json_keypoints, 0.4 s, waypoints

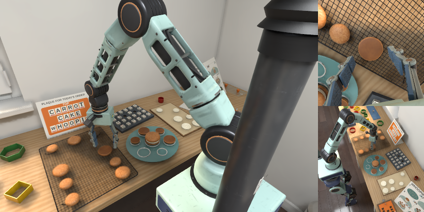R 499 158 67, 1 0 -100, 64 77 1, 80. Base. Camera -157 360 647, 69 -53 -50, -59 -80 3
{"arm": {"points": [497.4, 158.0, 187.3, 467.0, 119.3, 67.0, 531.2, 195.8, 67.6]}, "base": [0.0, 0.0, 0.000]}

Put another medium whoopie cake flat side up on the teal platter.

{"arm": {"points": [490.9, 165.7, 165.0, 460.2, 127.3, 44.7, 524.5, 203.7, 45.3]}, "base": [0.0, -0.1, 0.000]}
